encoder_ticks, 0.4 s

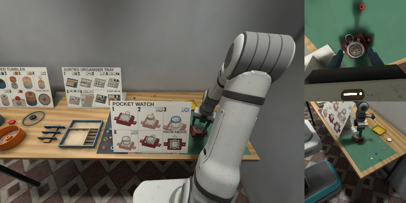R joints 23 26 123 0 31 3, 456 -165 71, -1 0 -100, -44 -90 0, 67. Torso joints 480. Base. Camera 6 146 716, 72 -3 -69, -5 -100 0
2306,2343,3452,2050,2401,2083,67,480,0,0,2048

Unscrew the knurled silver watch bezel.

2306,2370,3470,2050,2357,2082,67,480,0,0,2048
